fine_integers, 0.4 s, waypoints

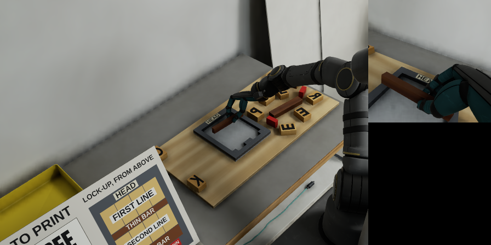R 560 -92 62, 0 54 -84, 100 1 0, 7, tips 13 29 104, 17 50 105, 4 49 106. Base. Camera -239 719 1082, 59 -45 -67, -67 -74 -9
55975,-9246,6154,-18862,-19045,-5587,701,1308,2948,10433,1713,4956,10509,380,4864,10554,0,0,0

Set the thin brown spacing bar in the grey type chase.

55913,-9017,5406,-18753,-19651,-6105,0,1315,4171,10026,1694,4086,10213,364,4365,10350,0,3,0
